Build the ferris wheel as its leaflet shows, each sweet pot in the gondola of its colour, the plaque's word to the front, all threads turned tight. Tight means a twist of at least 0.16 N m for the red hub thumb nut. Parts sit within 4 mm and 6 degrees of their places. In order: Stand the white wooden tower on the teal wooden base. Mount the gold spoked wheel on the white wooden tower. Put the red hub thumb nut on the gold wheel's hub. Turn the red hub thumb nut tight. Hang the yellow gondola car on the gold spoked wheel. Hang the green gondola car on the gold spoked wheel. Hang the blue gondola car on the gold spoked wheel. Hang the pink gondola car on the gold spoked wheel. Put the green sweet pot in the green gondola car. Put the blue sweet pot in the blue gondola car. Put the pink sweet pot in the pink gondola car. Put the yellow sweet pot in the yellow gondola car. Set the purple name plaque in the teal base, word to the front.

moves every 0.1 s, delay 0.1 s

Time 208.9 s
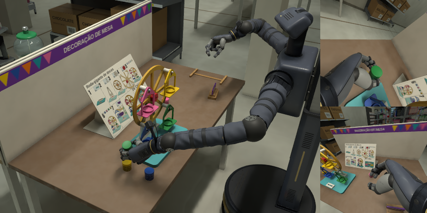C533 R571684663462573443412490546020t515529624i524564626m506564625r490540566l479539559e650675747 L471730525453539579570463561035t515479624i524429625m506428625r490457556l478458551e588682497

B463500499
B476500499
B489500500
hold
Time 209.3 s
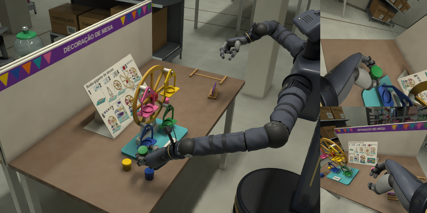C533 R587683656461572443412490547020t515529624i524564626m506564625r490540566l479539559e665675739 L486729518453539579570463561035t515479624i524429625m506428625r490457556l478458551e603682489

hold
hold
hold
L506496509497501498500
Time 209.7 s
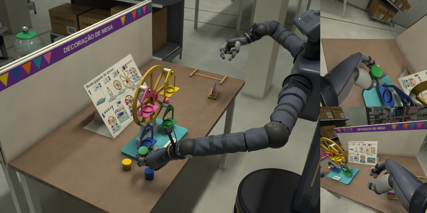C533 R586684656462573443412490547020t515529624i524564626m506564625r490540566l479539559e666675739 L486730518453540579570463561035t515479624i524429625m506428625r490457556l478458551e603682489

L511493520494501496500
L517489530492501496500
L523489537491501496500
L527490542491499497500
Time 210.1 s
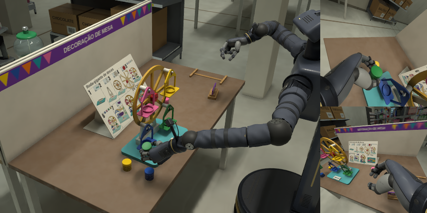C533 R586684656462573443412490547020t515529624i524564626m506564625r490540566l479539559e666675739 L490728526456547576569464563035t515479624i524429625m506428625r490457556l478458551e605677488

L529493544492498498500
L530497545493497499500
L530500545494496501500
L531504545495495503500
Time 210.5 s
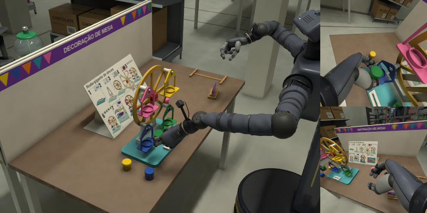C533 R586684656462573443412490547020t515529624i524564626m506564625r490540566l479539559e666675739 L502725544456558568566470569035t515479624i524429625m506428625r490457556l478458551e607671488

L531506544495495504500m500505498
L531510544495494506500
L530512543496493507500
L529514543496493508500
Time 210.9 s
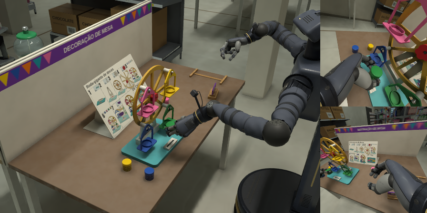C533 R586684656462573443412490547020t515529624i524564626m506564625r490540566l479539559e666675739 L516728563447560559562480576035t515479624i524429625m506428625r490457556l478458551e603683490

L527516541496493510500t502488498i499506499
L519515536497493510500t502487498m500505499
L510513530497493509500e485551535
L502509521498495507500t501488498e489533528
